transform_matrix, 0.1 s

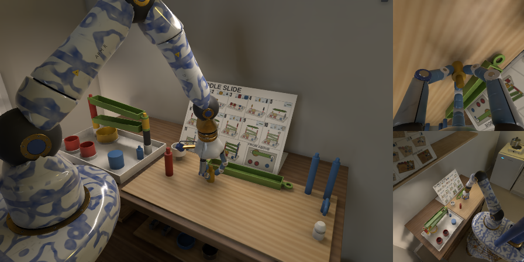R 489 -170 47, 17 1 -98, 98 -1 17, 22, tips 0 -19 146, 16 9 146, -17 10 146. Base. Camera -151 -484 554, 78 45 -44, 50 -87 0
matrix: 0.004 0.985 0.174 0.489 1.000 -0.005 0.006 -0.170 0.007 0.174 -0.985 0.047; gripper: 0.022; thumb: 0.000 -0.019 0.146; index: 0.016 0.009 0.146; middle: -0.017 0.010 0.146
base: 0.000 0.000 0.000

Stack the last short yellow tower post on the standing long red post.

matrix: 0.004 0.985 0.175 0.489 1.000 -0.005 0.006 -0.170 0.007 0.175 -0.985 0.074; gripper: 0.007; thumb: 0.000 -0.004 0.139; index: -0.002 -0.001 0.135; middle: 0.001 0.000 0.136
